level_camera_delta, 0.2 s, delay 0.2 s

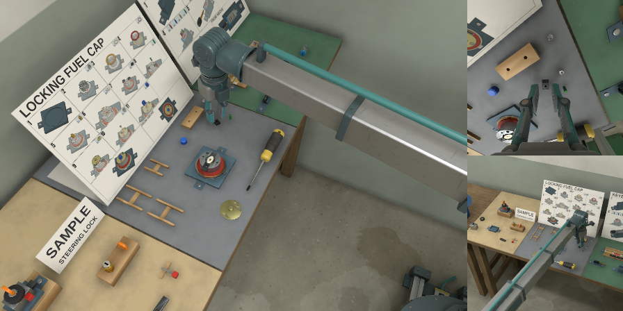R -44 791 704, 0 100 0, 83 0 56, 23. Base. Camera 828, 1 81 58, 100 -1 0

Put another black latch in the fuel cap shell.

R500507500500499500500 B500500500
